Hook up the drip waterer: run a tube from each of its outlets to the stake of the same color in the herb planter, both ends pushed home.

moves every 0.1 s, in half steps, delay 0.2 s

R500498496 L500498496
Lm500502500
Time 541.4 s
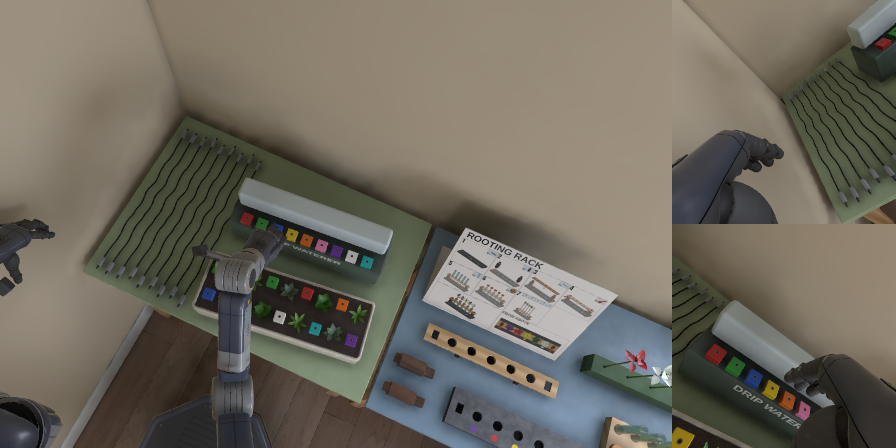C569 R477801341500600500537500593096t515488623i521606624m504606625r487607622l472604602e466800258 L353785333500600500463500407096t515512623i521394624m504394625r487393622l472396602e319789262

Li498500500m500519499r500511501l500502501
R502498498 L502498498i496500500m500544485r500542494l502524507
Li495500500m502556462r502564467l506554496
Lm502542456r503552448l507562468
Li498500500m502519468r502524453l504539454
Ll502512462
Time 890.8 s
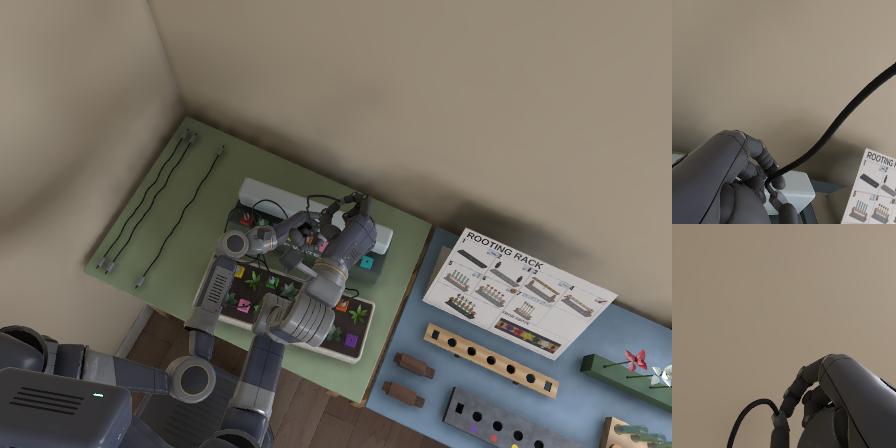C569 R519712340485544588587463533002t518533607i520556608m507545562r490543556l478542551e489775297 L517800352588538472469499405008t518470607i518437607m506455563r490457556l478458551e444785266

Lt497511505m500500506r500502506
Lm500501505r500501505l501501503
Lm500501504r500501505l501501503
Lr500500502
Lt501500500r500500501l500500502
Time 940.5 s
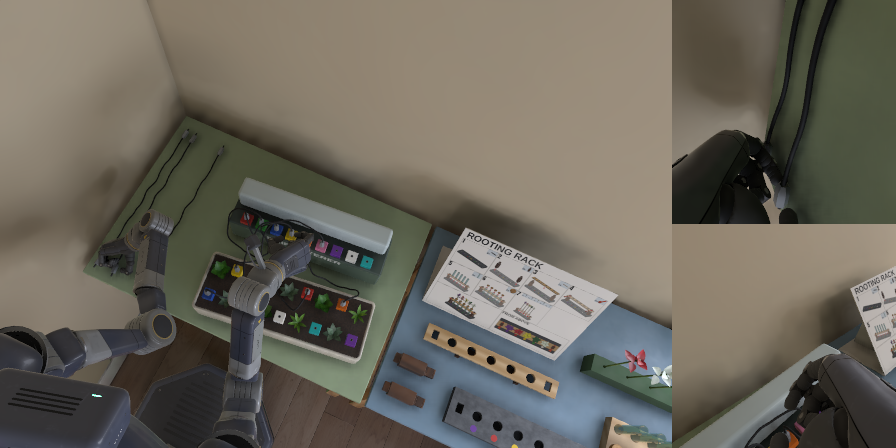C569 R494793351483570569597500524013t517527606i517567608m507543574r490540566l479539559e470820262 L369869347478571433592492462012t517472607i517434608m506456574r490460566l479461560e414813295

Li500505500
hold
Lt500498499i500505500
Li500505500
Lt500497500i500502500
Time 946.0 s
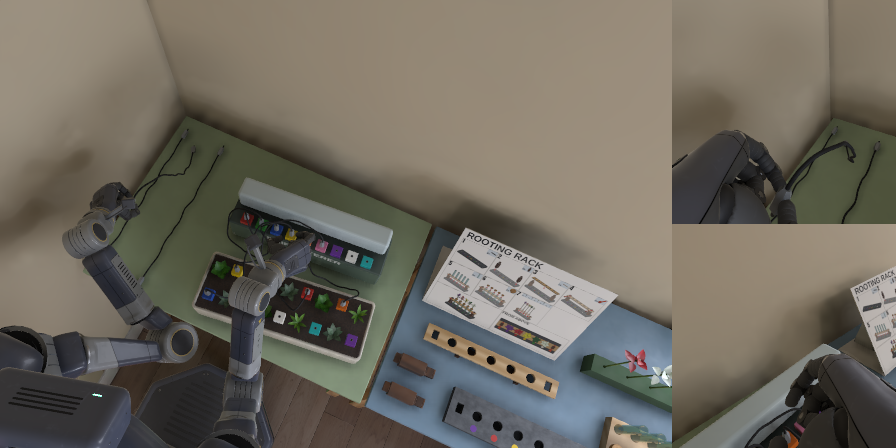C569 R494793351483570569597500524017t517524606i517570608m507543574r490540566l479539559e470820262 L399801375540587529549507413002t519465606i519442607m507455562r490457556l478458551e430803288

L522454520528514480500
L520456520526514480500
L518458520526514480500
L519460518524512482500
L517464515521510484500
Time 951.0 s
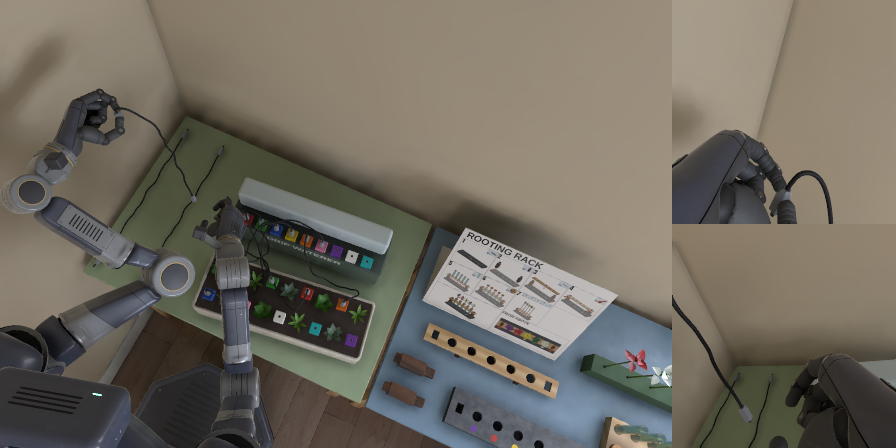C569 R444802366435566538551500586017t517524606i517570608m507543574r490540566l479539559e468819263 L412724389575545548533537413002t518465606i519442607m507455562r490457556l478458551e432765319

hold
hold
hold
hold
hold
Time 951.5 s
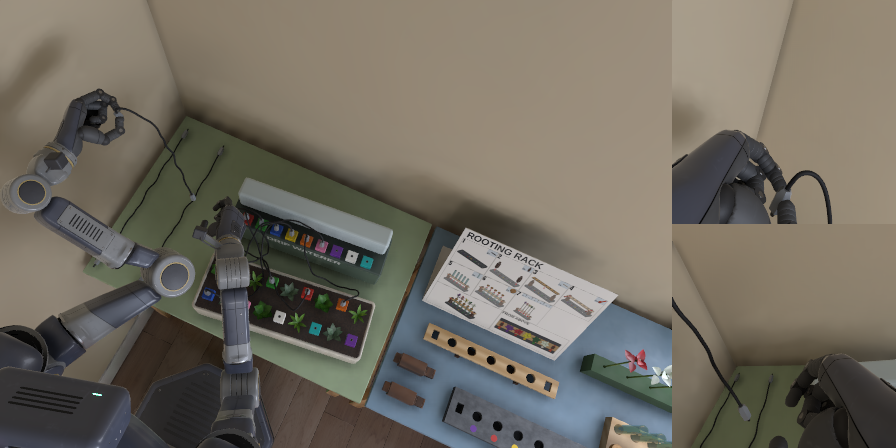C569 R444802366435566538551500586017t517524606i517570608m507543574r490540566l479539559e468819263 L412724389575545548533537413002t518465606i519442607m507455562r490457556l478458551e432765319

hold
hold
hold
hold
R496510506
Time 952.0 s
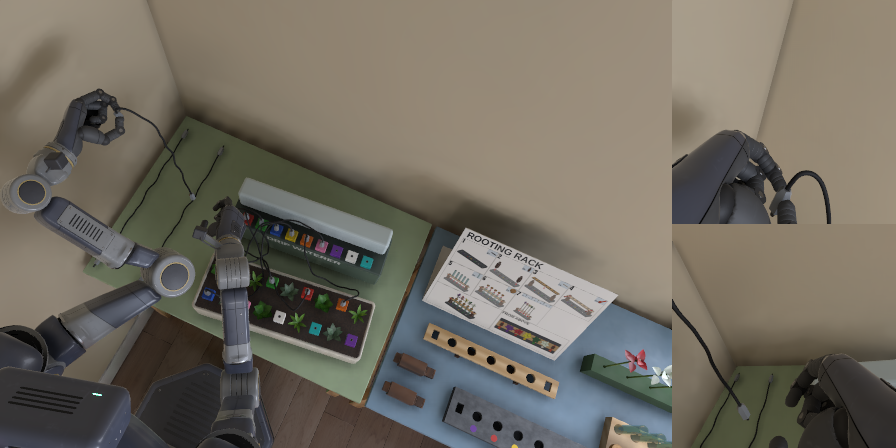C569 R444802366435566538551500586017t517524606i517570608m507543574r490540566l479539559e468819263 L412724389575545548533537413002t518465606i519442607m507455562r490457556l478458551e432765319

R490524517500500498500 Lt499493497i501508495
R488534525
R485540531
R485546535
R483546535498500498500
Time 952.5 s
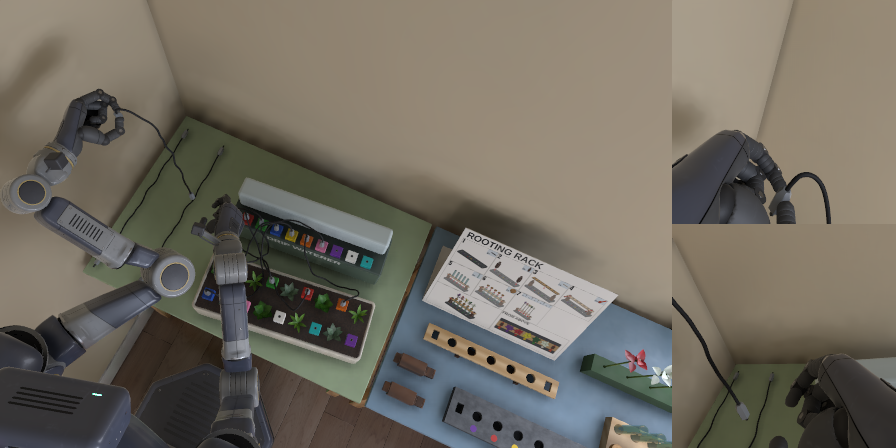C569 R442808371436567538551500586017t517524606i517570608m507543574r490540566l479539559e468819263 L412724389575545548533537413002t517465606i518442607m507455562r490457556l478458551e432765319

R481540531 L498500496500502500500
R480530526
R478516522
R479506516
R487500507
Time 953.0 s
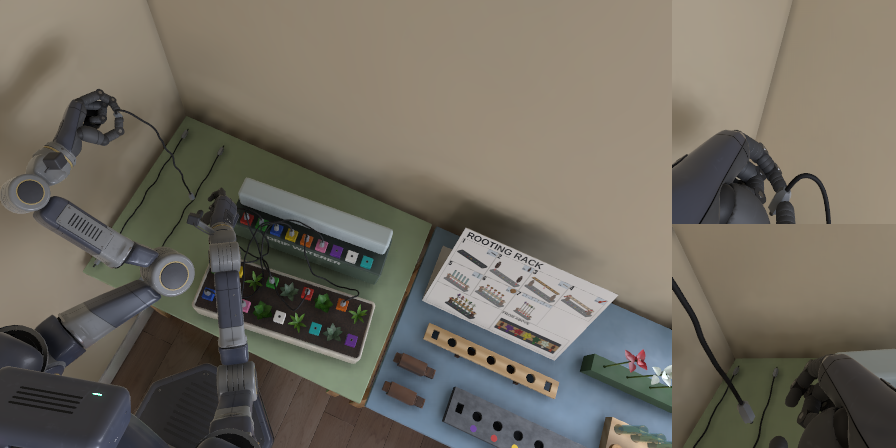C569 R437818380436568537550500586017t517524606i517570608m507543574r490540566l479539559e467817266 L412725389576545548533537413002t517465606i518442607m507455562r490457556l478458551e432765319

R496498500
hold
hold
R492500503
R481502508
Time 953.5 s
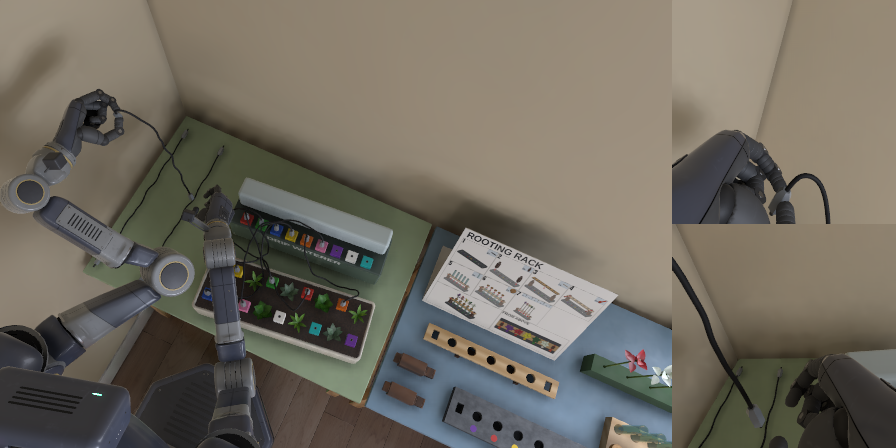C569 R434819382437568537550500586017t517524606i517570608m507543574r490540566l479539559e465816268 L412724389576545548533537413002t517465606i518442607m507455562r490457556l478458551e432765319

R477502512
R477500512
R477500512
R479500510
R488498505
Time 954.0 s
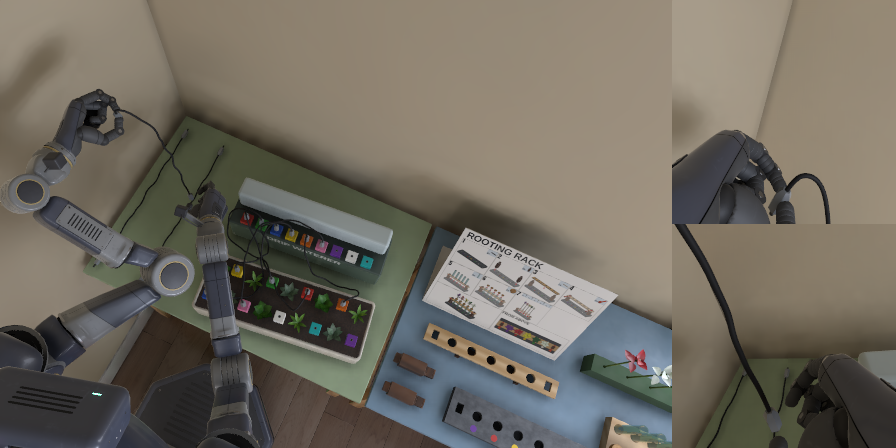C569 R429820385436568537550500586017t517524606i517570608m507543574r490540566l479539559e463814271 L412725389576545548533537413002t517465606i518442607m507455562r490457556l478458551e432765319

hold
R500500496
hold
Rt500504500i500496500 Lt502493497
R498500500t500505500i500495500
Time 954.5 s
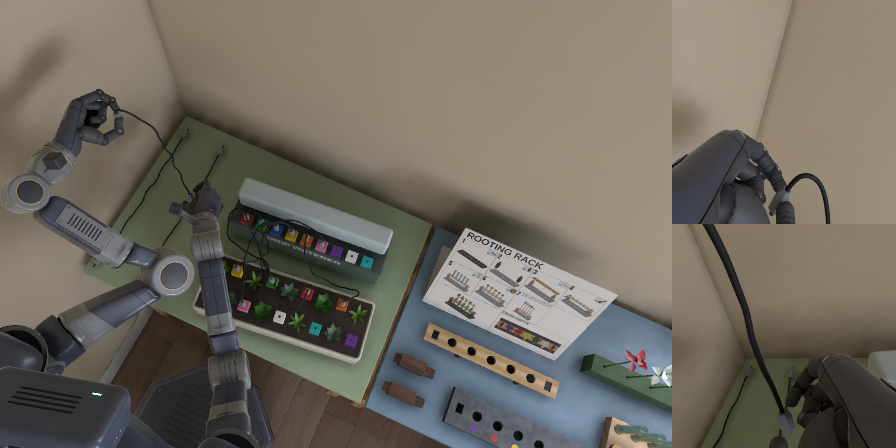C569 R427820386437568537550500586017t517524606i517570608m507543574r490540566l479539559e462813272 L412725389576545548533537413002t517465606i518442607m507455562r490457556l478458551e432765319

R498504502500500498500i500495500
Ri501495500
Ri501495500
Rt500502500i501495500
Rt500503500i500495500
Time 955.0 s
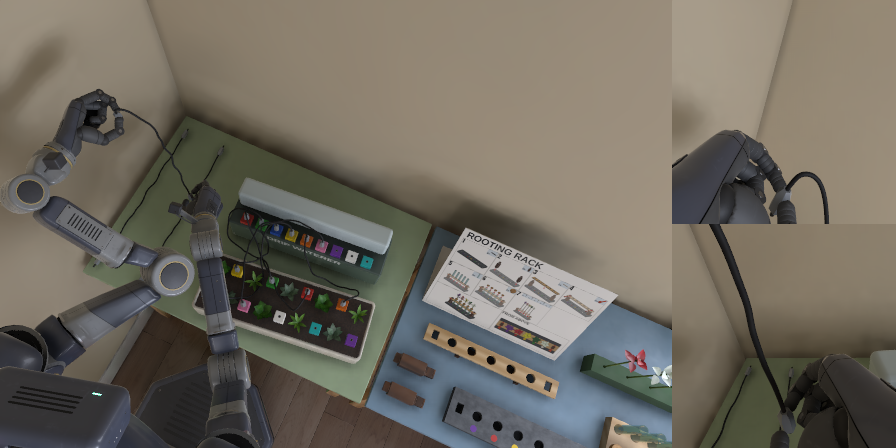C569 R426821387437568537550500586008t517529606i518562608m507543574r490540566l479539559e462813272 L412725389576545548533537413002t518466606i518442607m507455562r490457556l478458551e432765319

Rt500504500i500495500
Rt500504500i500495500
Rt501502498i501497498
Rt501508495i502491494m500500498r500500498l500501498
Rt502515491i503486490m500500497r500500497l501500497
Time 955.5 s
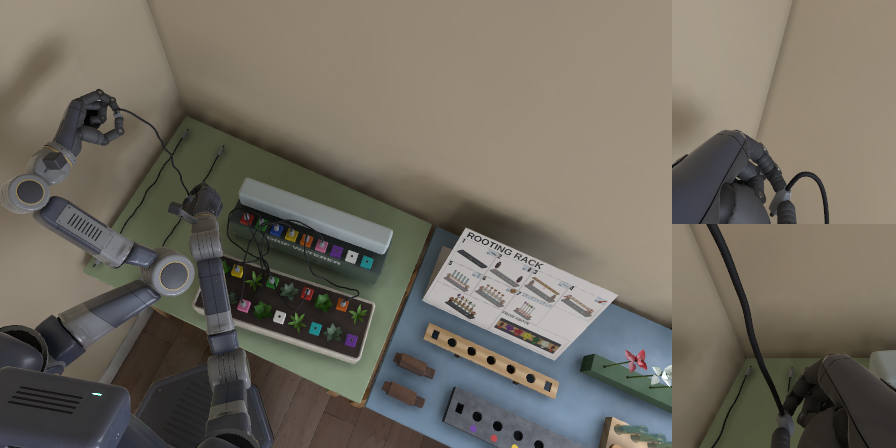C569 R426821387437568537550500586003t517532607i518557609m507543574r490540566l479539559e462813272 L412725389576545548533537413002t518466606i518442607m507455562r490457556l478458551e432765319

Rt501515492i503486491m500500497l501501497
Rt501516492i503484491m500500497r500500497l501501498
Ri503484490m500500497r500500497l500500498
Rm500500497l500500498
Rm500500497r500500497l500500498
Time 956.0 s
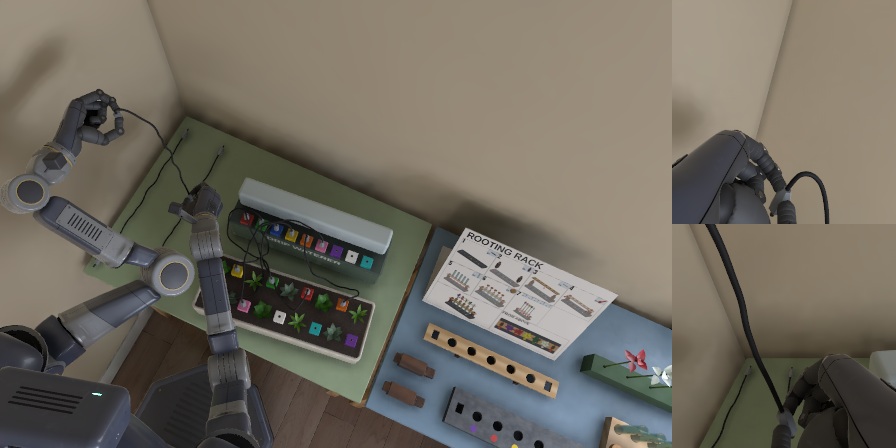C569 R426821387437568537550500586001t518534606i519557608m507543570r490540562l479540556e462813272 L412725389576545548533537413002t518466606i518442607m507455562r490457556l478458551e432765319

hold
Rm500500497r500501497l500501498
R509498493t501516491i504483489m500500497l500501498 L496504500
R523496486502504500500 L486518503
R540496477502508500500t501517491i504483488m500501498r499501499l500501499 L473534508
R553494472502510500500 L463546513
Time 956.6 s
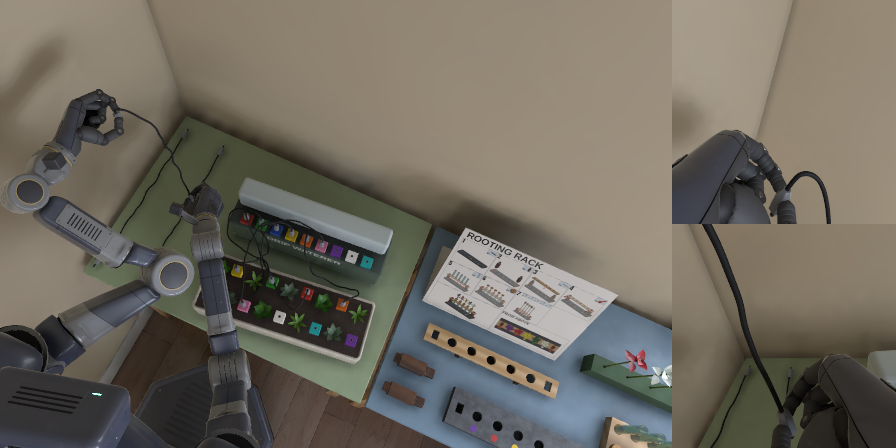C569 R428821386437568537551499586001t518534606i518556608m507543564r491541557l479541552e462813272 L411725389576545548533537413002t518466606i518442607m507455562r490457556l478458551e432765319

R567492466502512500500 L458558516
R578490461504514500500m500501499r500501499 L461574515498498500500e486536501
R586490455504516500500 L486580499496498498500e504544478
R592490454504518500500 L528578474492498497500t500491496i502509494e527556444
R594490452502518502500 L558576459488498497500t500492497i502508495e541562417
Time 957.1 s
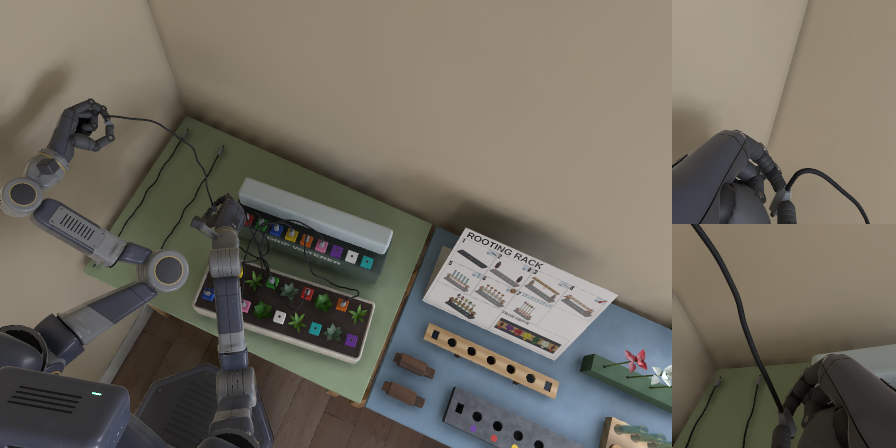C569 R448819377443567547562497579001t518534606i518556608m507545562r490542556l478542551e467820261 L401744393576544548534536413002t518466606i518442607m507455562r490457556l478458551e428775320

R594488452504518500500 L568574454488496495500t500493497e539560401
R594490452504518500500 L568574456488496495500e531560392
R592490454502518500500 L566574457488498495500e520554389
R592490454502518500500 L564574457488498497500e510550384
R590490454504518500500 L564574457488498497500e500546384
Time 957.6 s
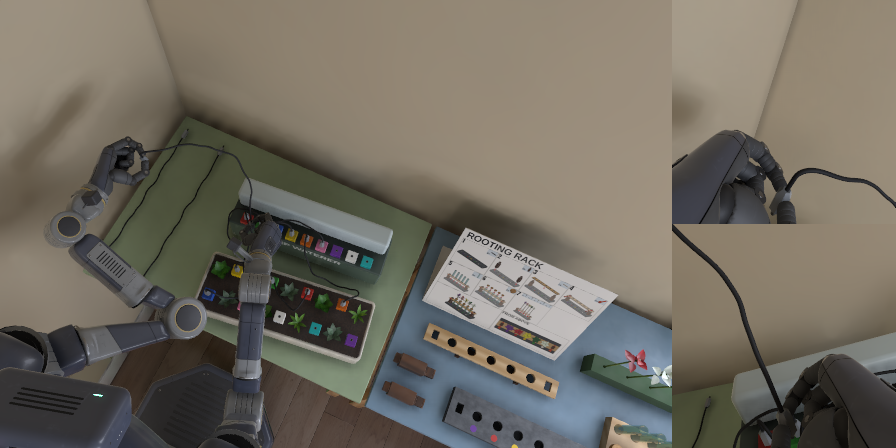C569 R472816366451565558573496568001t518534606i518556608m507545562r490542556l478542551e471824251 L417763383576546545537526411002t518466606i519442607m507455562r490457556l478458551e436789299

R592490454504518500500 L564574457488498495500e492536383
R592490454504518500500 L566574457488498495500e486526384
R592490454504518500500 L566574455488498495500e482516388
R590490456504518500500 L566576455488498495500
R590490456502518500500 L564574459488498495500
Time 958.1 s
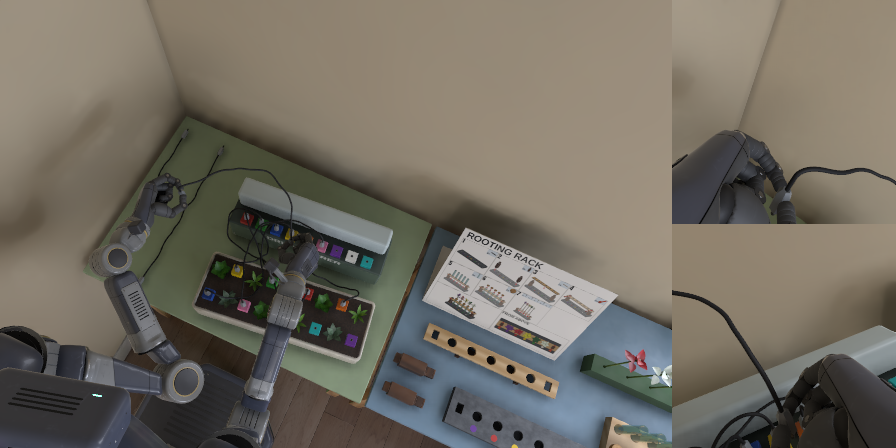C569 R498814354461563567584494554001t518534606i518556608m507545562r490542556l478542551e473827243 L435784372578547542540515410002t518466606i519442607m507455562r490457556l478458551e435800267

R590490456502518498500 L560568461488498497500
R590490456504518498500 L553560464490498497500
R590492456504518500500 L545552468492498497500
R573508470504516500500 L536544473492498497500
R542538498502510500500 L530536478494498497500
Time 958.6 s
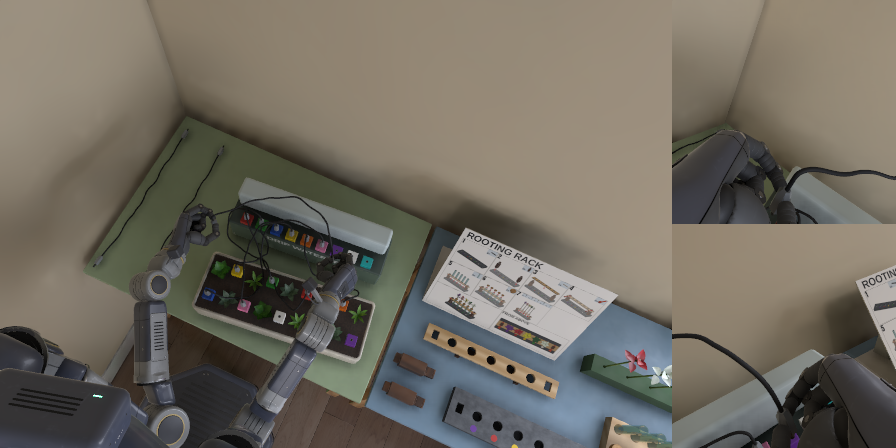C569 R524811342473560575592492539001t518534606i518556608m507545562r490542556l478542551e474827241 L451802361579548539543504410002t518466606i519442607m507455562r490457556l478458551e430799243

R514556519 L519524486496500500500
R498556526500502500500 L506510495498500500500
R490546525
R490538519
R491524513
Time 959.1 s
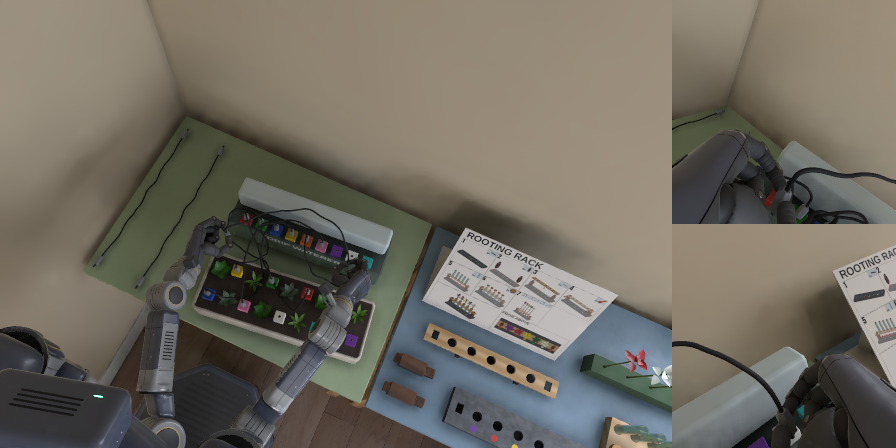C569 R532824345478560577594493533001t518534606i518556608m507545562r490542556l478542551e474827239 L457810358579548538544500410002t518466606i519442607m507455562r490457556l478458551e429795236

hold
R498500500
hold
hold
hold
hold
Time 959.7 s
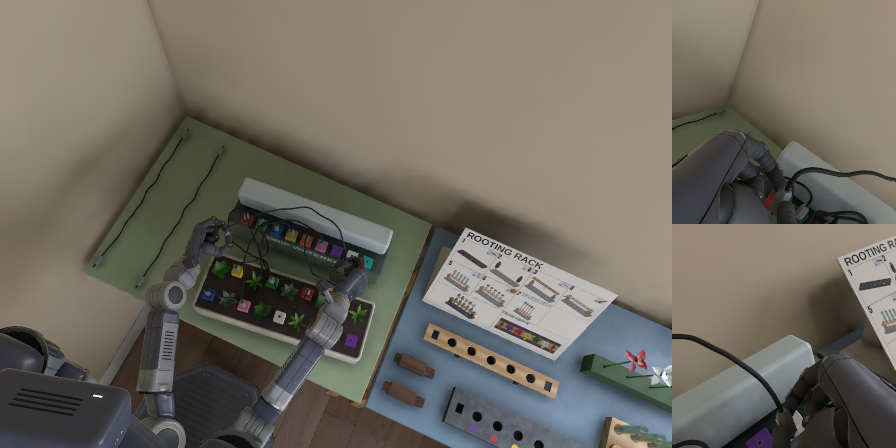C569 R531827347478560577594493533001t518534606i518556608m507545562r490542556l478542551e474828239 L457809358579548538543500410002t518466606i519442607m507455562r490457556l478458551e429795236

R496496500 L496500502
R494496501t500516491i504482487r500501499
L496498500
hold
hold
hold
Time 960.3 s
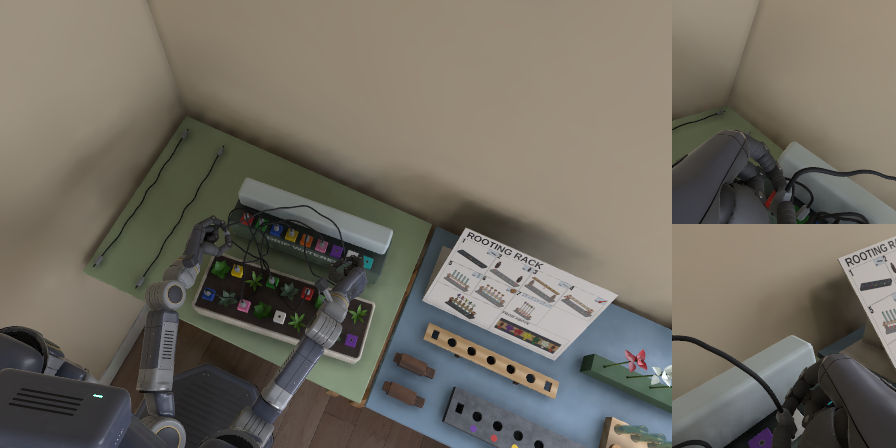C569 R531827347478560577594493533001t518534606i519556608m507545562r490543556l478542551e474828239 L457809358579548538543500410002t518466606i519442607m507455562r490457556l478458551e429796237

hold
hold
R495502510500502500500
R492508523
R487510535498502502500
R485514539498502504500
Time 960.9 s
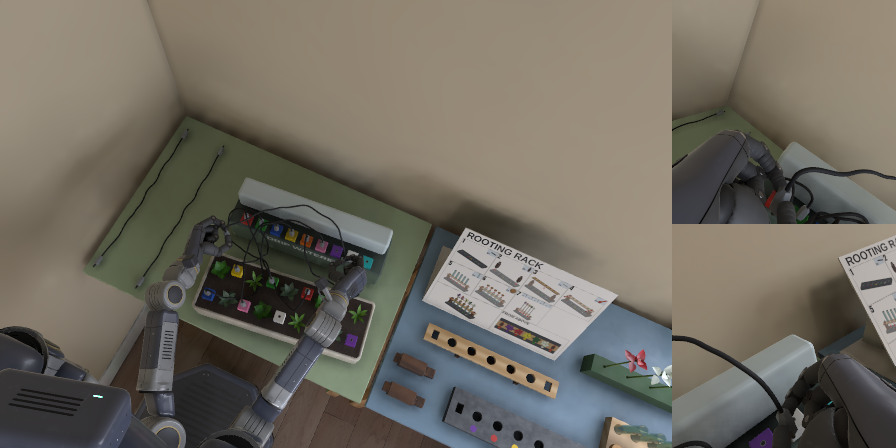C569 R530828349478559577594493532001t518534606i519556608m507545562r490543556l478542551e474827240 L457809358579548538543500410002t518466606i519442607m507455562r490457556l478458551e429796237

R487516535
R490518527500502500500
R492516519
R495514512
R496512506
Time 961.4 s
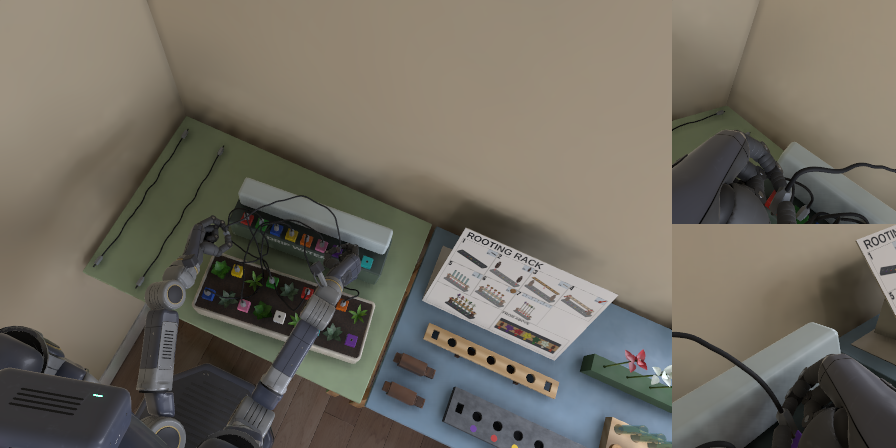C569 R528832358478560577595495531001t518534606i519556608m507545562r490543556l478542551e475826245 L457809358579548538543500410002t518466606i519442607m507455562r490457556l478458551e429796237

R498512500
R498508498 Lt502493497
R498506498
hold
hold
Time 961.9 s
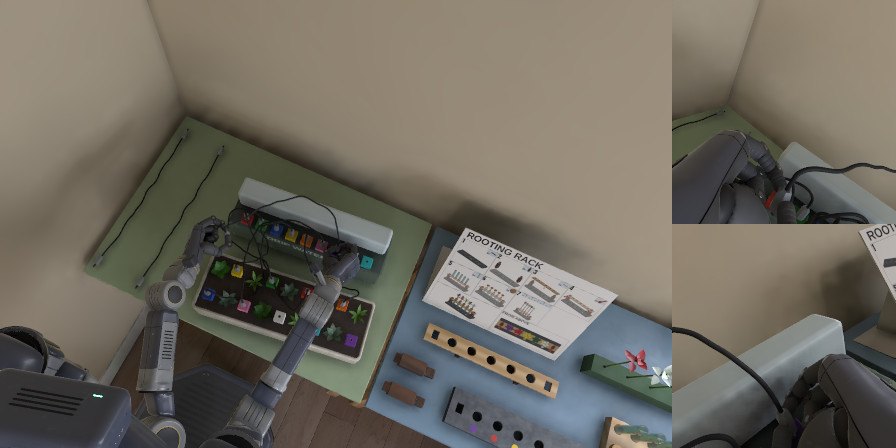C569 R527835359479560577595494531001t518534606i519556608m507545562r490543556l478542551e474826246 L457809358579548538543500410002t518466606i519443607m507455562r490457556l478458551e429796237

R498504498498512500500
R496504498496524500500t502519490i505480485
R496504498496530500500t502519489i505479484
R496506498496530500500
R496506498496530502500
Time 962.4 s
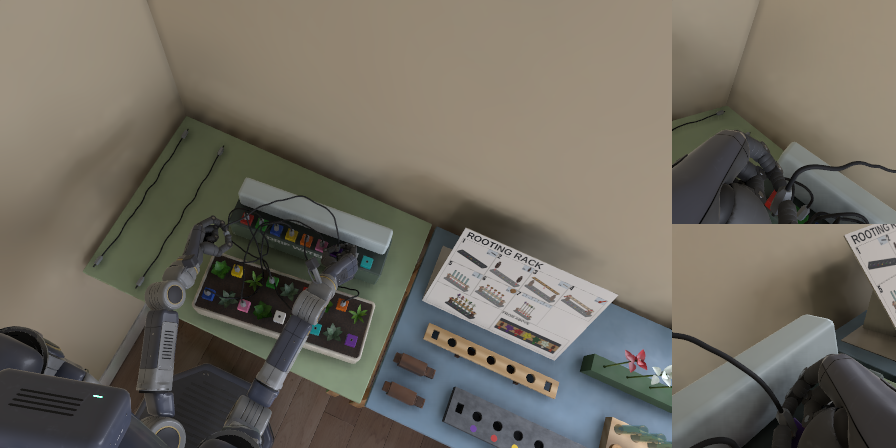C569 R528835359488561578598494520001t518534606i519557608m507545562r490543556l478542551e473826246 L457809358579548538543500410002t519466606i519443607m507455562r490457556l478458551e429796237

R496506498496528502500
R496506498496518500500
R496508496500506500500
R496510496506496495500
R497512494507492493500
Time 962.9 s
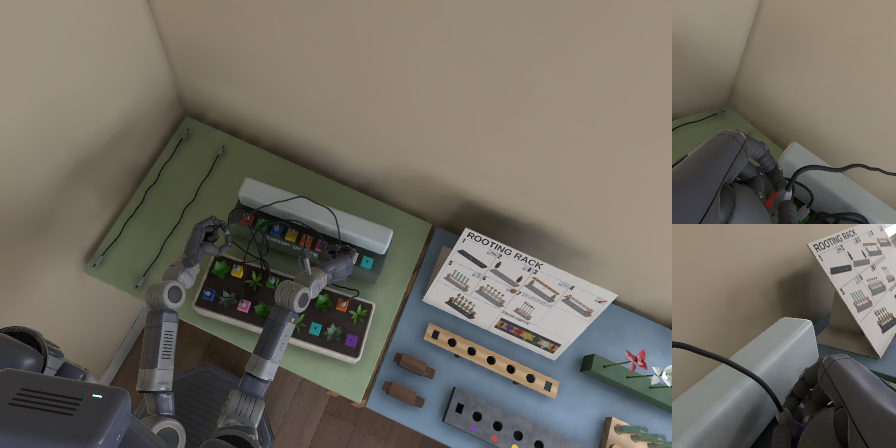C569 R528836359505563578600495499001t518535606i518556608m507545562r490543556l478542551e469825249 L457809358579548538543500410002t519466606i519443607m507455562r490457556l478458551e429796237

R498512496492498497500
R498514498482508504500
R496514498495514508500
R496514496511512507500 L498500500
R496512496501502508500
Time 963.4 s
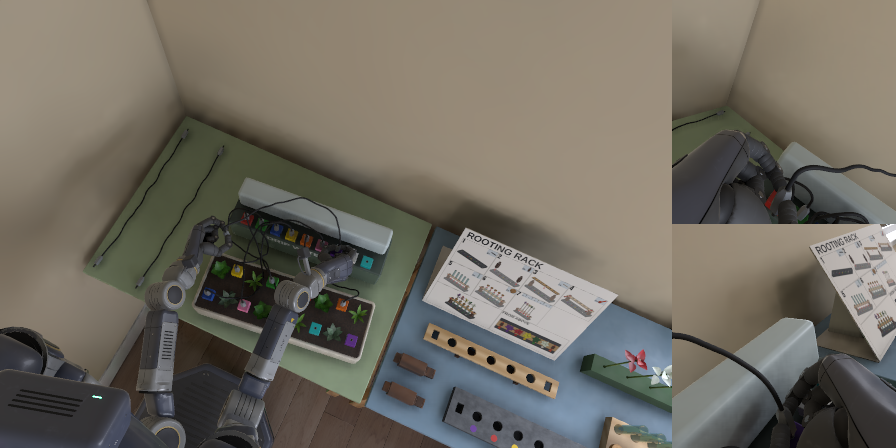C569 R529836359507563577600494496001t519535605i519557608m507545562r490543556l478542551e469825250 L457809358579548538543500410002t519466606i519443607m507455562r490457556l478458551e429796237

R496510498483494509500
R494510497488494501500
R494510496503496494500
R494510496506498495500
R494510496t499518490i505479483 Lt500493497i501507496
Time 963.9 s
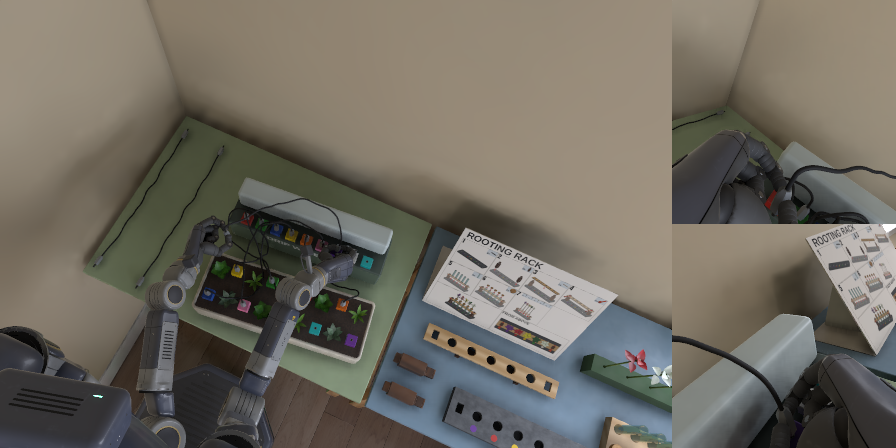C569 R529836359504565576600496498001t519535605i518557608m507545562r490543556l478542551e469824251 L457810358579548538543500410002t519466606i519443607m507455562r490457556l478458551e429796237

hold
hold
hold
R494512496504494496500
R492512495509492493500
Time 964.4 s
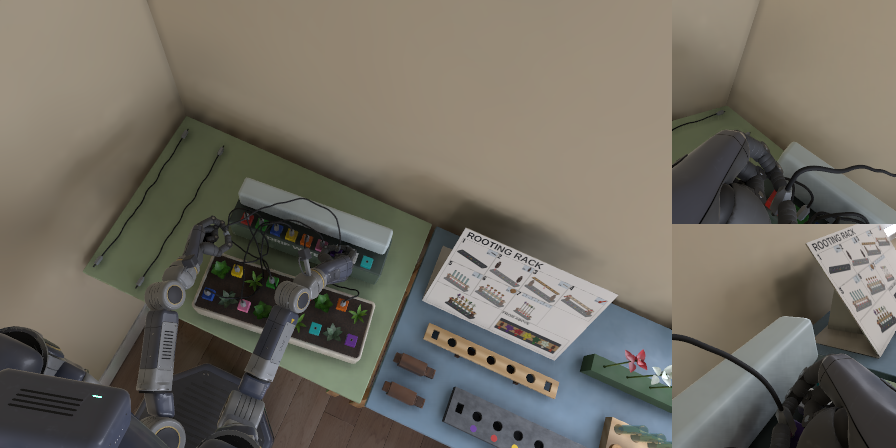C569 R528836359505562578600494498001t519535605i519557608m507545562r490543556l478542551e469825249 L457809358579548538543500410002t519466606i519443607m507455562r490457556l478458551e429796237

R494512496494498497500
R496512498480508504500
R496510498495514508500
R496510496513512507500
R499510494501502508500
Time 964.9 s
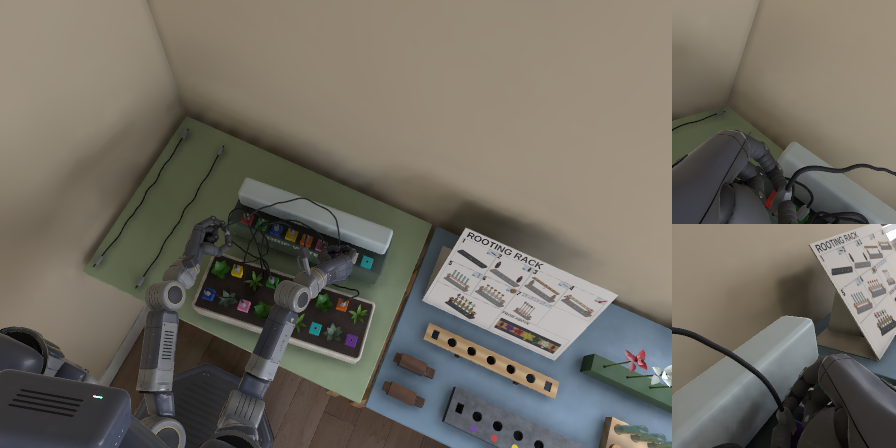C569 R528837359506565576600493498001t519535605i519557608m507545562r490543556l478542551e469825249 L457809358579548538543500410002t519466606i519443607m507455562r490457556l478458551e429796237

R498508496483494509500
R496508498488494501500
R494510496503496494500
R495508494506498495500
hold
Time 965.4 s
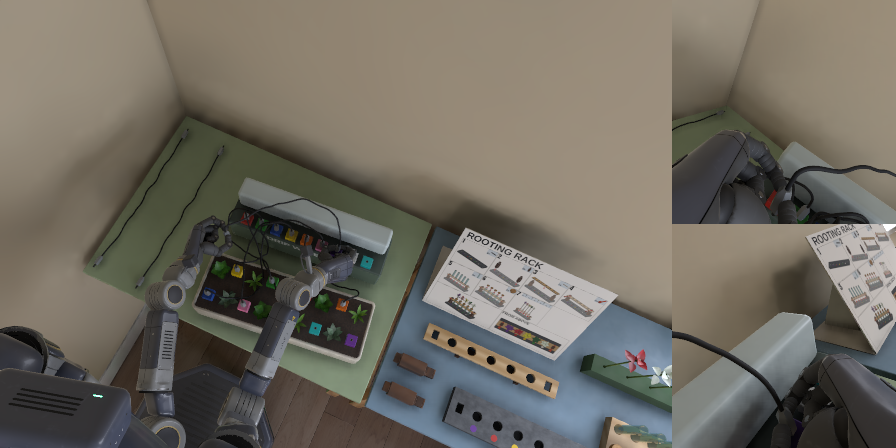C569 R528837359504565576600497498001t519535605i519557608m507545562r490543556l478542551e469825251 L457810358579548538543500410002t519466606i519443607m507455562r490457556l478458551e429796237

hold
hold
Rt499513494i503484489
R496506498t500504498i501495497
R496504498t500499500i500501500
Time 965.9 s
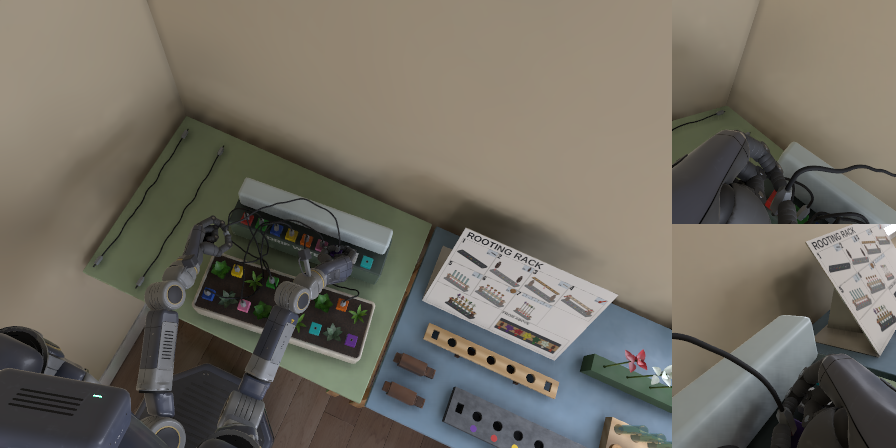C569 R528837359504562578600495499001t519535605i519557608m507545562r490543556l478542551e469825249 L457809358579548538543500410002t519466606i519443607m507455562r490457556l478458551e429796237

R496500496t500497500i500502500
R498488498t500496500i500503500
R500476498t500496501
R502468498t500498500
R502468496t499501500i499503500m500499505r500499502l500499503
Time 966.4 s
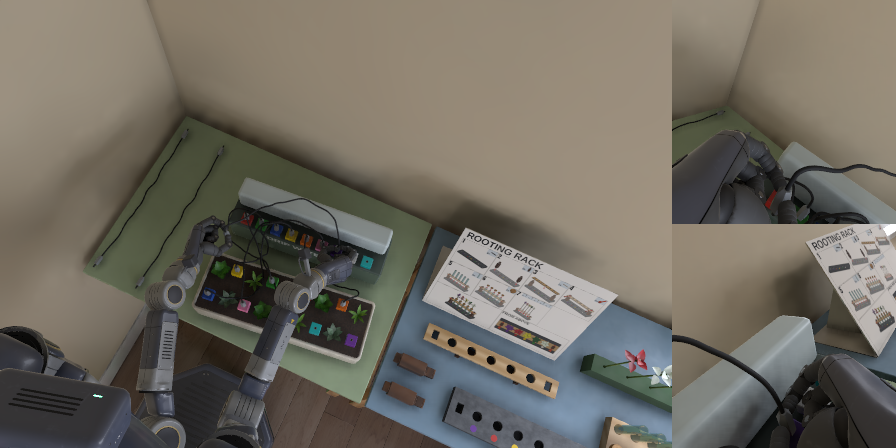C569 R528835359504563578600495498007t519531606i519560608m507545562r490543556l478542551e469825249 L457809358579548538543500410002t519466606i519443607m507455562r490457556l478458551e429796237

R500480496t499501500m500499506r500498506
Rm500500506r500498504l501497504
Rm499500506r500497504l501499505
Rm499500506r500499505l500500503
Rl500500503
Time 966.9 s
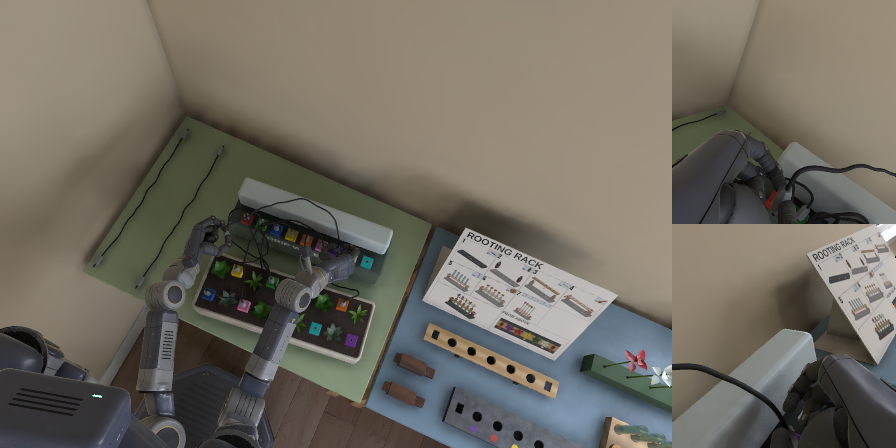C569 R529830358504563578600495499008t518531606i518563608m507544568r490541560l479539555e469825250 L457809358579548538543500410002t519466606i519443607m507455562r490457556l478458551e429796237

Rm500500502
R498498500t499505501i500495500m500500501r500500502l501499502
hold
Rt500504500i501495500
Ri501494500
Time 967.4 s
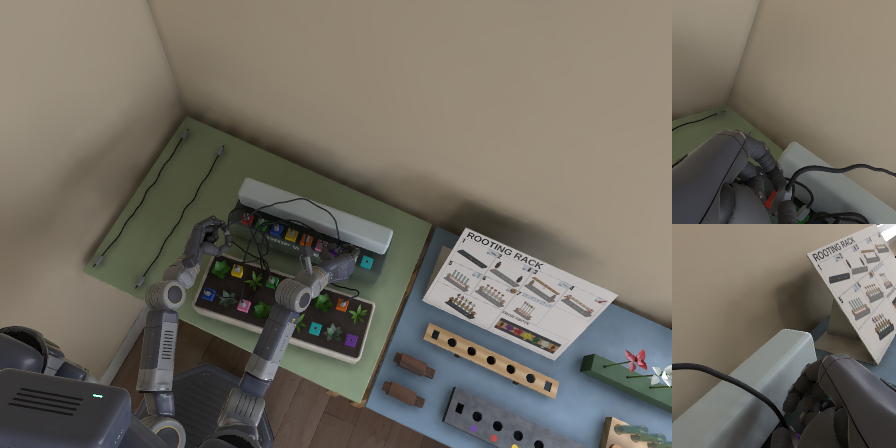C569 R529831359504563578600495499005t517533607i518561608m506544574r490540566l479539559e469825250 L457809358579548538543500410002t519466606i519443607m507455562r490457556l478458551e429796237

Rt500501500
Rt500501500i500494500
Rt500502500i500495499
R498498498t500503500i501495499
Ri501495498
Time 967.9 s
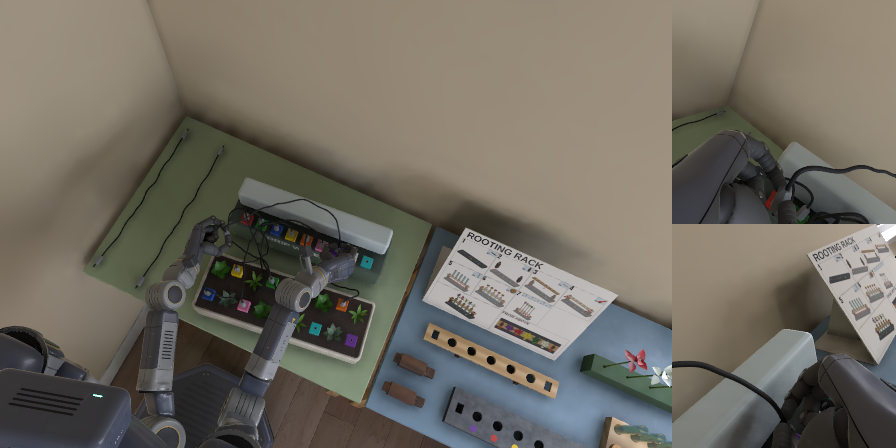C569 R529830359504563578600495498000t518536607i519554609m506544574r490540566l479539560e469825251 L457809358579548538543500410002t519466606i519443607m507455562r490457556l478458551e429796237

Rt500505499i501494498
Rt500501499i500498499
Rt501512493i502488492m500500499r500501499l500501499
Rt503523484i505479483m500500497r500500497l500500497
Rt505530476i507474474
Ri506474475m500500497r500500497l501500497
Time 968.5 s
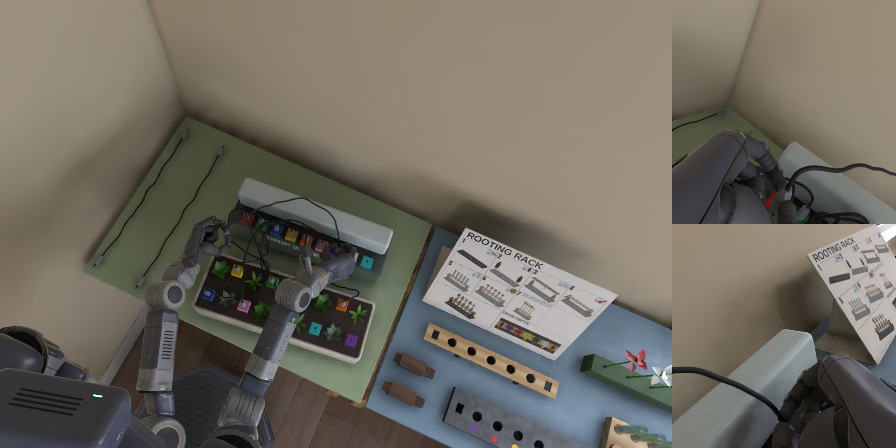C569 R529830358504563578600495498000t518537607i519552609m506544574r490540566l479539559e469825250 L457809358579548538543500410002t519466606i519443607m507455562r490457556l478458551e429796237

Rm500500497r500500497l501501497
Rt504527478i507475477m500500497r500500497
Rm500500497r500500497l500500498
R498500498m500500497r500500497l500500498
R498504498m500500497l500500498
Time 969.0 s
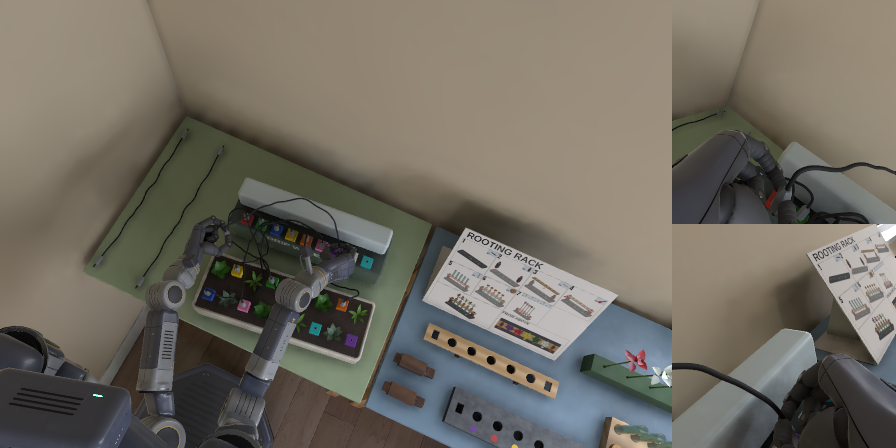C569 R529831358504563578600495498000t519539606i519552608m506544569r491540561l479540555e469825250 L457809358579548538543500410002t519466606i519443607m507455562r490457556l478458551e429796237

R498510498500494500500m500500497r499501498l500501498
R498518498500484500500m500500497
R498524496m500501498r500501499l500501499
R499532494496508500500t504526479r500501499l500501499
R498536496496522502500m500501499
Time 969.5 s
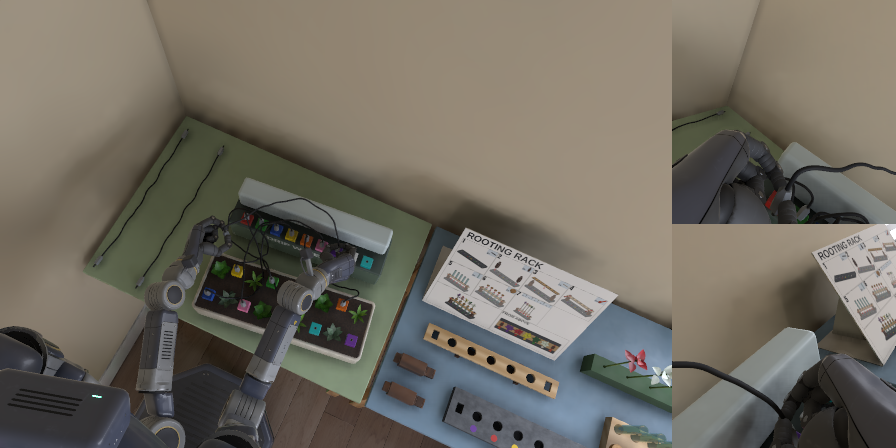C569 R528831358499562579600495505000t519540605i519552607m506544564r490541558l479541552e470825249 L457809358579548538543500410002t519466606i519443607m507455562r490457556l478458551e429796237

R498538498496526502500t503526481i506474480r500501499
R502538496r500501499
R506538495494496501500
R508536495494480503500r499502499
R506532497494476503500
